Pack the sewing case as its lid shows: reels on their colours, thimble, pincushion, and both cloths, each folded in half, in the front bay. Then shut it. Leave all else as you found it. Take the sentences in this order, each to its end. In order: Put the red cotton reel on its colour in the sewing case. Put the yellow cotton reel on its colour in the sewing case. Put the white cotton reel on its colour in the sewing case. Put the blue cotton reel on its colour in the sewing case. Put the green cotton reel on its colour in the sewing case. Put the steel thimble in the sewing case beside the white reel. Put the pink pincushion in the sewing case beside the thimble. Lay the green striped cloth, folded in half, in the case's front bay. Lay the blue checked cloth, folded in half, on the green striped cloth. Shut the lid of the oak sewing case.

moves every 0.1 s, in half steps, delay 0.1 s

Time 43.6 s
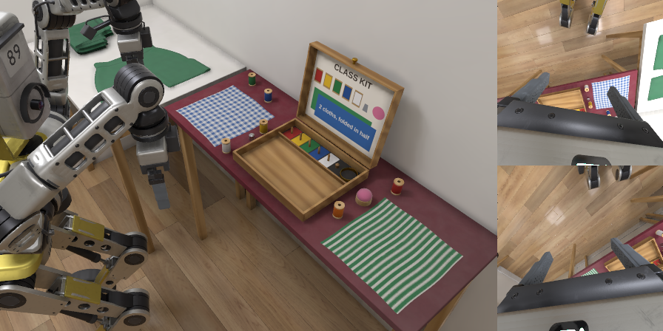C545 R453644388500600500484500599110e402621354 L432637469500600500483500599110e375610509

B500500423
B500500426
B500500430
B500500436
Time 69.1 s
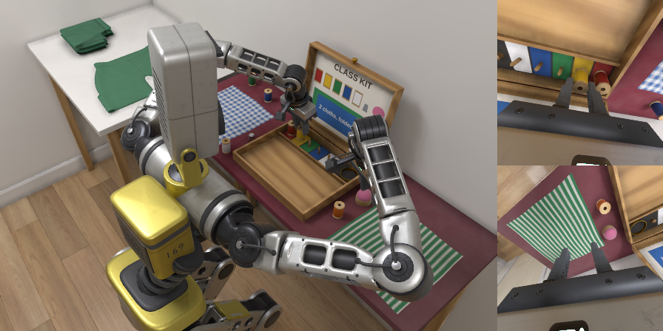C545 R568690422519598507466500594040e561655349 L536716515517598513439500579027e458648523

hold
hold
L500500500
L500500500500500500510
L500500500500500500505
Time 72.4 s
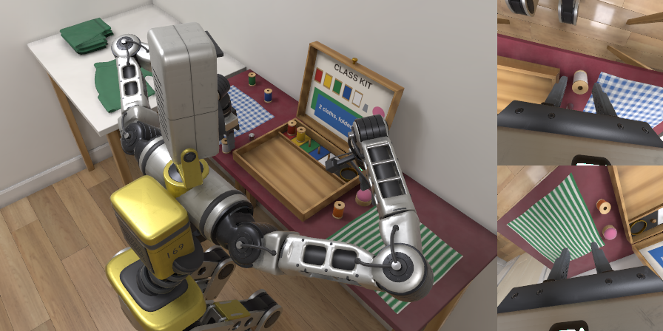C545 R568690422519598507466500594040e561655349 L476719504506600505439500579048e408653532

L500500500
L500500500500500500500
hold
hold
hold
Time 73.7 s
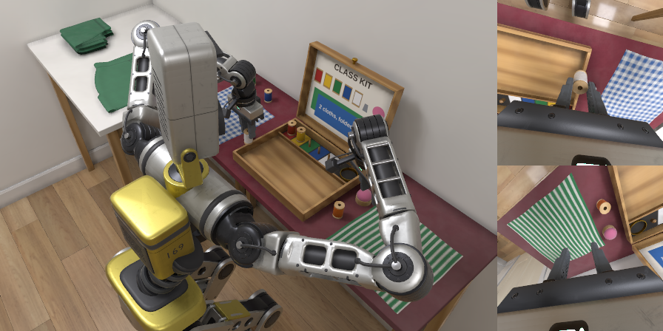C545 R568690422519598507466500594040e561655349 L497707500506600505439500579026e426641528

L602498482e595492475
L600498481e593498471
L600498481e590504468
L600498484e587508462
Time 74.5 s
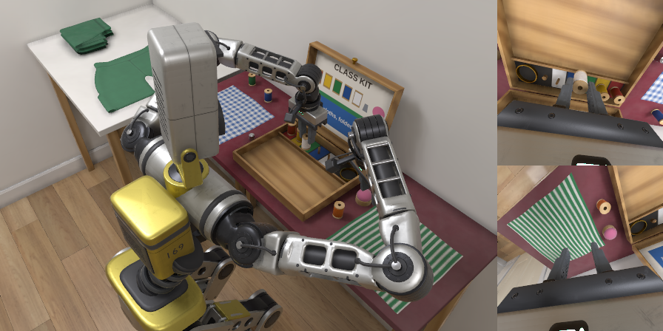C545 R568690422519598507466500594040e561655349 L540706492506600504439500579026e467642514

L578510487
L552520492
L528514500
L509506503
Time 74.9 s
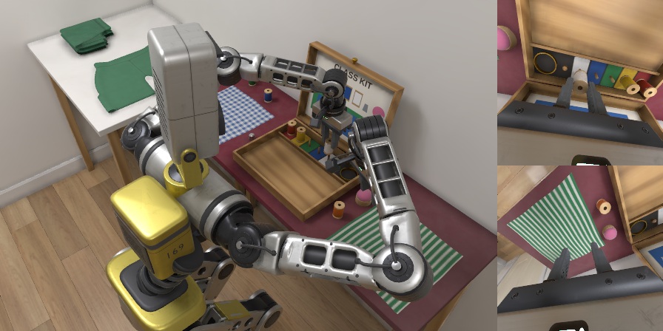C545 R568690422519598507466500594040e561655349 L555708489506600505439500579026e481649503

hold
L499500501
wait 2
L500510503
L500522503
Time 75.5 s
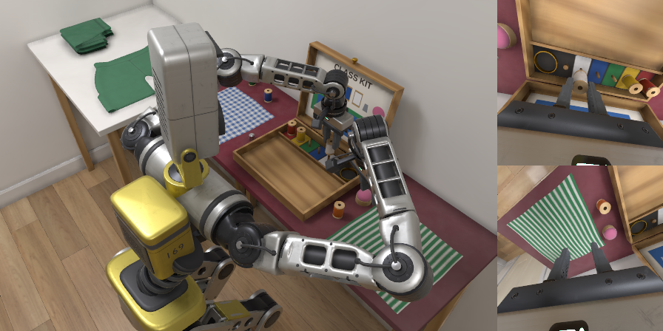C545 R568690422519598507466500594040e561655349 L555709489507600505439500579026e481650503

L500530503
L499530501
L500528500
L500526500
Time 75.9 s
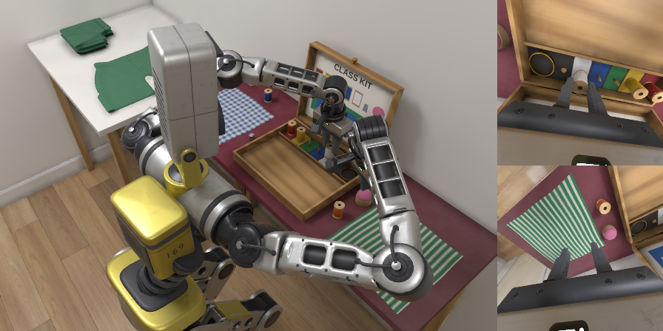C545 R568690422519598507466500594040e561655349 L555714490507600505439500579026e482652504

L500516500
hold
hold
L500500500500500500510
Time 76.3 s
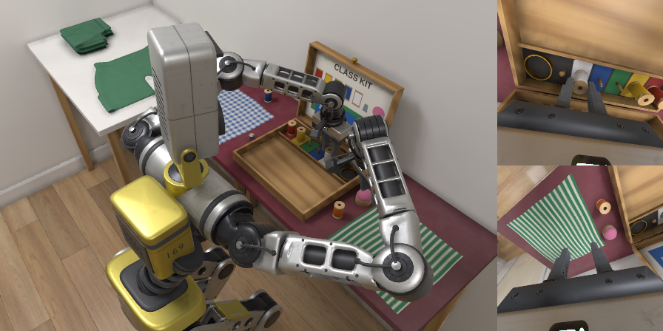C545 R568690422519598507466500594040e561655349 L555718490507600505439500579026e482654504

L500500500500500500506
hold
hold
L500486500
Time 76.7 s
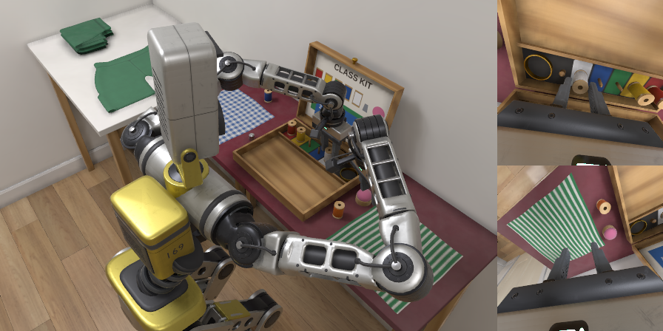C545 R568690422519598507466500594040e561655349 L555718490507600505439500579032e482654505

L500458503e496476490
L489440514500498500516
L469438537501496499500
L452454563503496497500
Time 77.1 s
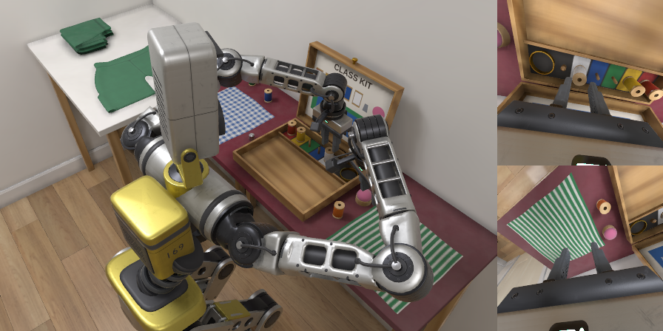C545 R568690422519598507466500594040e561655349 L554710491507600505438500579044e481650504

L440478578503494497500
L434496581503494497500
L433502583503494497500
L434500584503494497500e427492546
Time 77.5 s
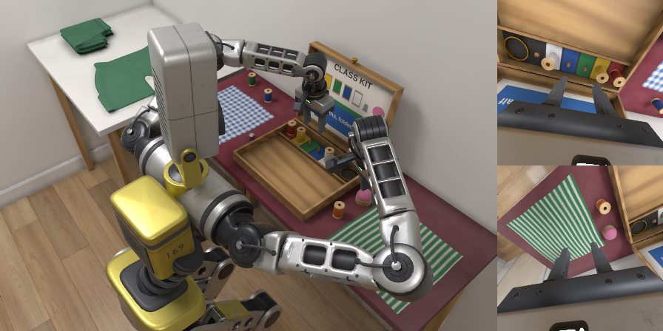C545 R568690422519598507466500594040e561655349 L542704506509599507435500576048e466645515

L434500584504494499500e428494539
L434500584504494499500e430502535
L437502587503492497500e431508533
L443504590503492497500e437512527
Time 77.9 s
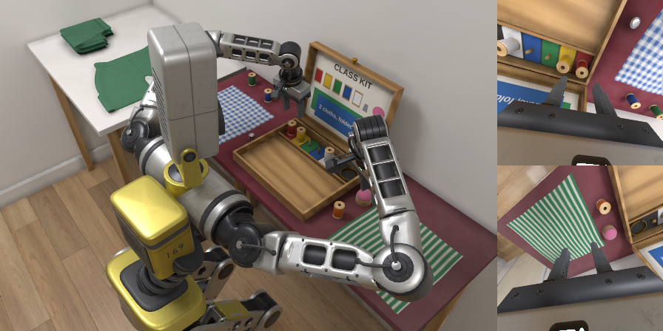C545 R568690422519598507466500594040e561655349 L528704525511599511432500573048e450644525

L450506594503494497500e448514522
L458508597503494497500
L466510601504492499500
L474514601504492499500
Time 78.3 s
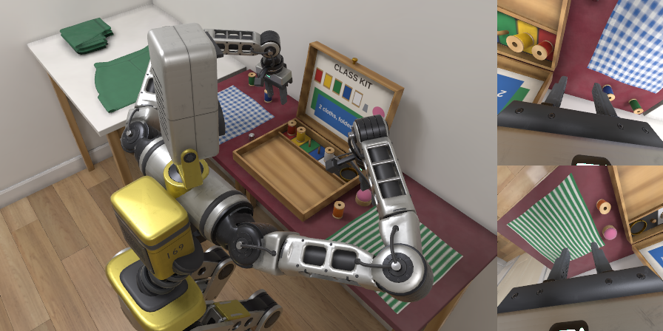C545 R568690422519598507466500594040e561655349 L517705545513598513428501570048e438647530

L481516602503494497500
L487516591503494497500
L492512568
L498506540503498500500
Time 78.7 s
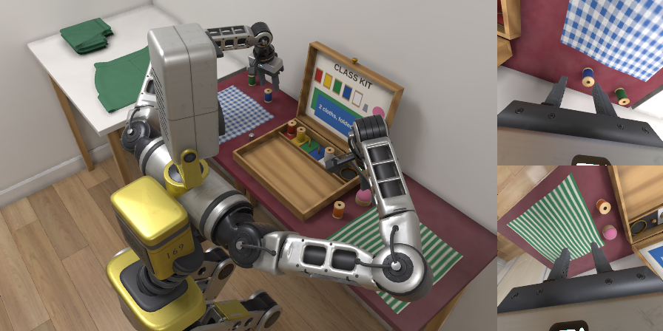C545 R568690422519598507466500594040e561655349 L512709566514598515425501566048e437653533

hold
L500500503501500499500
hold
hold
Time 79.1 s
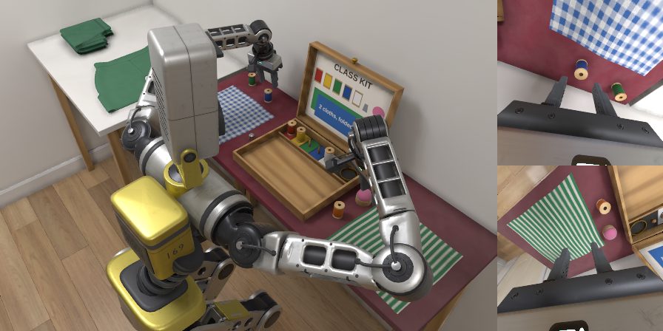C545 R568690422519598507466500594040e561655349 L512709571514598516424500565048e438655533

hold
L500520500
L500542500
L500550500e501512504
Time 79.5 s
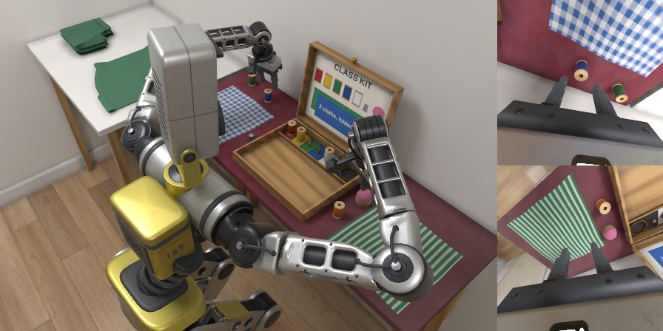C545 R568690422519598507466500594040e561655349 L512712571514598516424500565048e438655533

L501540499
L501522499
hold
hold
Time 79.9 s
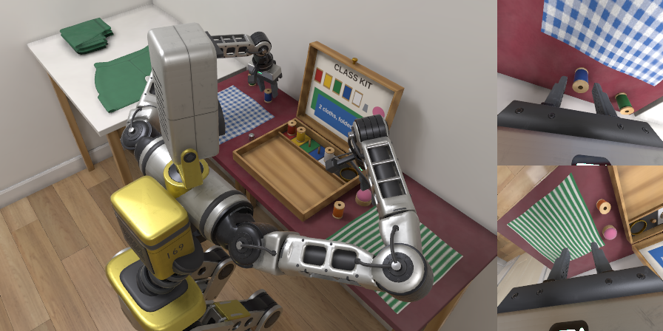C545 R568690422519598507466500594040e561655349 L512719571514598516424500565048e438658534

L500500500500500500475
hold
hold
hold
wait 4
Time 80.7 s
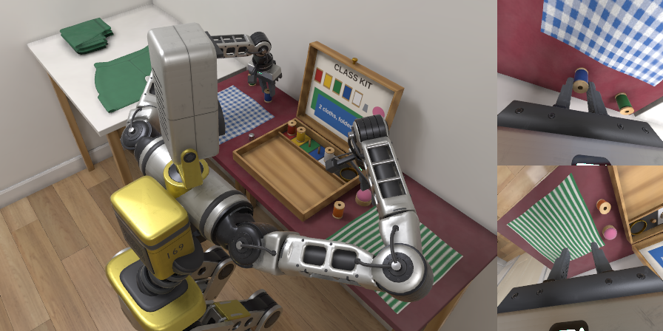C545 R568690422519598507466500594040e561655349 L512719571514598516424500565027e438658534

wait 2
L500472497
L503444489
L514434463500502500500
L525444435500504500500
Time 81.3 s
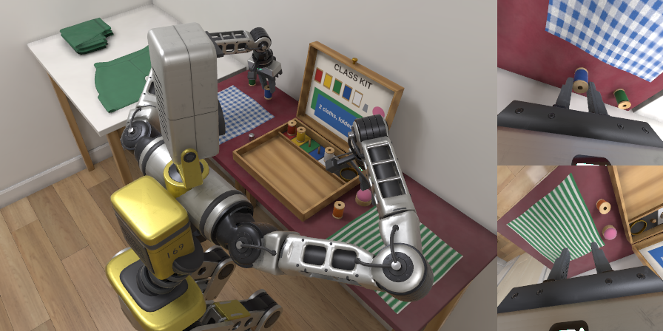C545 R568690422519598507466500594040e561655349 L512713570515598517424500565027e437655533

L532462413500506500500
L533476404500508500500e515468484
L536484401499508501500
L536484401499506501500
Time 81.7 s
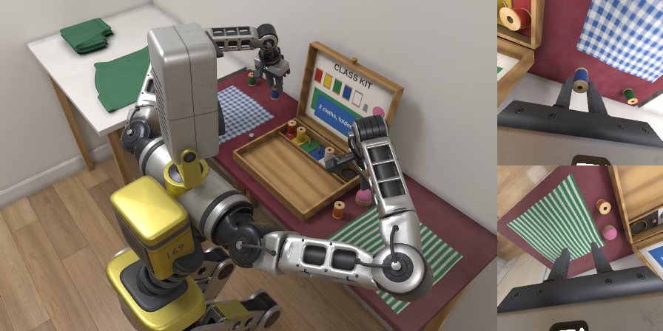C545 R568690422519598507466500594040e561655349 L518705553515597516427500569027e439649530

L537484402500506500500
L537484402499508499500
L540490402499508499500e541478473
L546500405500508500500e551480468
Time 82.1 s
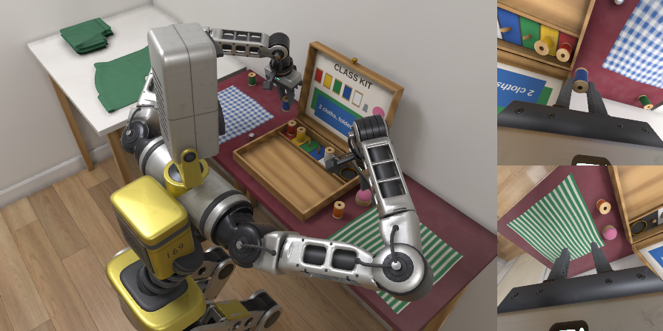C545 R568690422519598507466500594040e561655349 L526701532516598515431500572027e445644526

L554508408500508500500e561490467
L557516410499508499500e565500465
L560524419499508499500e568508463
L562530429500508500500e569514461
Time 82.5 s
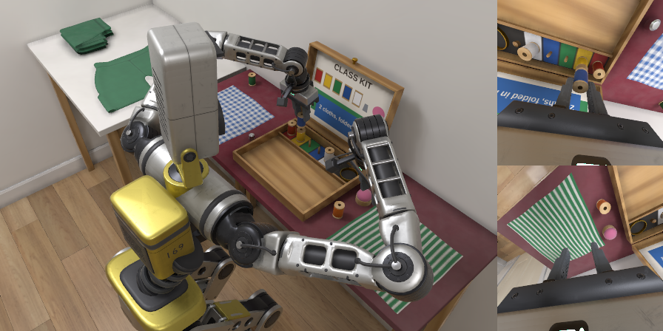C545 R568690422519598507466500594040e561655349 L537702511517598514435500576027e458641519

L552528444e558516467
L538522461500504500500e539512474
L520510480
L506502494
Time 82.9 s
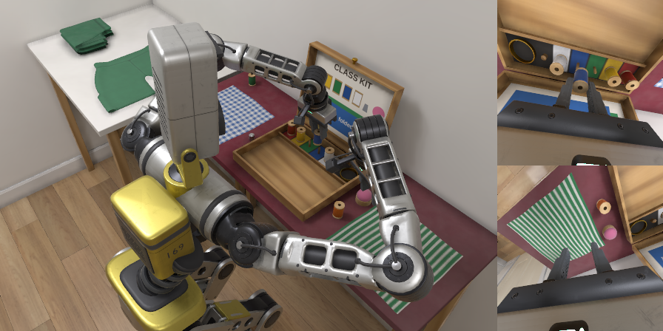C545 R568690422519598507466500594040e561655349 L548708499517598514438500579027e471644511

hold
hold
hold
L500512500
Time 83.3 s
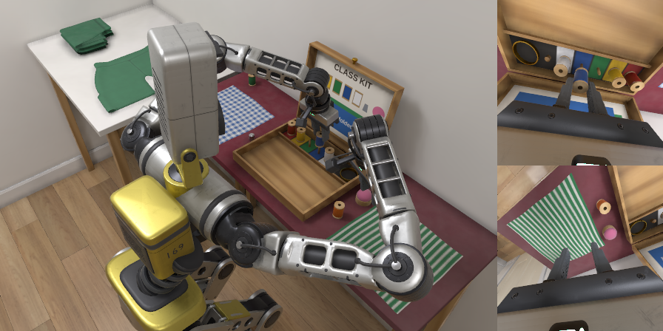C545 R568690422519598507466500594040e561655349 L549708498517598513439500579027e471644511

L500524500
L500530500
L500528500
L500526500
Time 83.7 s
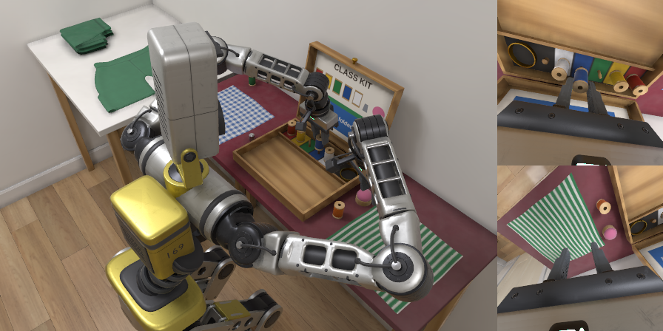C545 R568690422519598507466500594040e561655349 L549713498517598513439500579027e472646511

L500524500
L500516500
hold
L500500500
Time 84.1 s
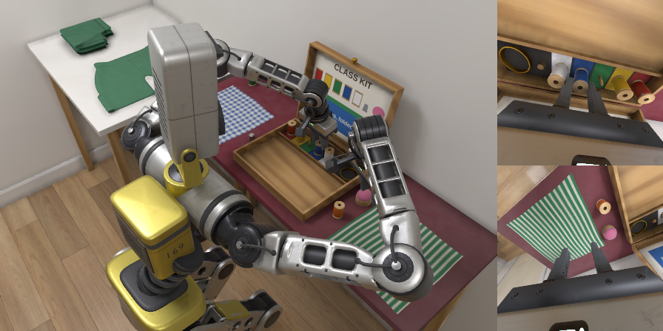C545 R568690422519598507466500594040e561655349 L549717498517598513439500579027e473648512

hold
L500500500500500500510
L500500500500500500505
hold
hold
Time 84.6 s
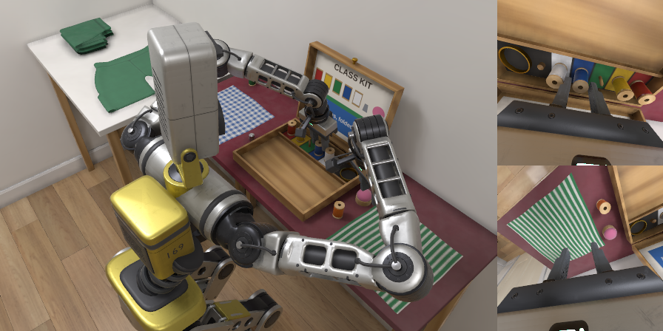C545 R568690422519598507466500594040e561655349 L549718498517598513439500579032e473648512

L500496500
L499472501
L494446506500498500516
L479438524500496500500
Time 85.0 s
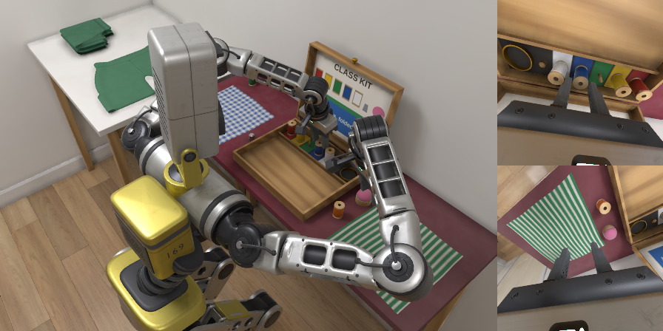C545 R568690422519598507466500594040e561655349 L549713499517598514439500579033e472647512

L464444548501492499500
L447466568501490499500e437478533
L437488578501488499500e431488539
L434500584501486499500e430496540
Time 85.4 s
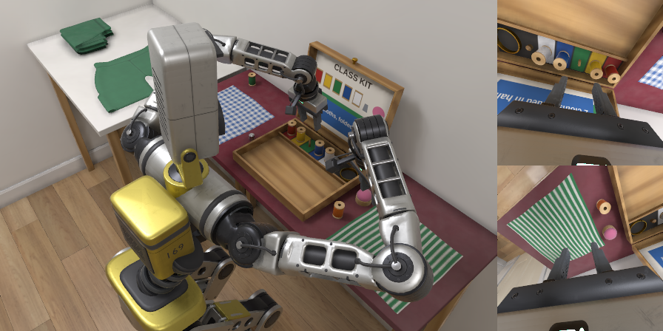C545 R568690422519598507466500594040e561655349 L540704510517597515434500575048e463642516

L434502584501486499500
L436500583501486499500
L437502584501486501500
L441502588503488500500
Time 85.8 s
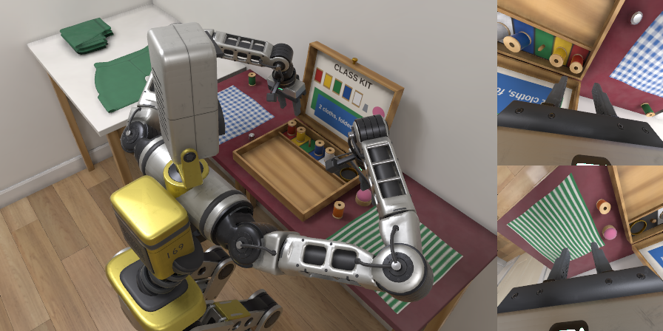C545 R568690422519598507466500594040e561655349 L526704528517597518426500568048e447642525

L446504590503488500500e445510519
L450504591501486499500e455510515
L456506594501486499500
L460508598503486500500
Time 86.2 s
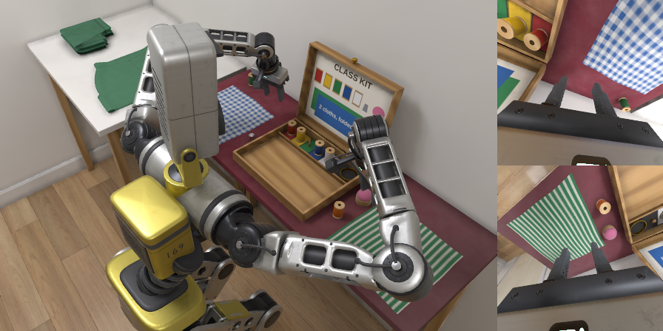C545 R568690422519598507466500594040e561655349 L514705548516597521420500560048e435645529

L464508599503486500500
L467508599501486499500
L467510599501488499500
L468510601503488500500e503532511
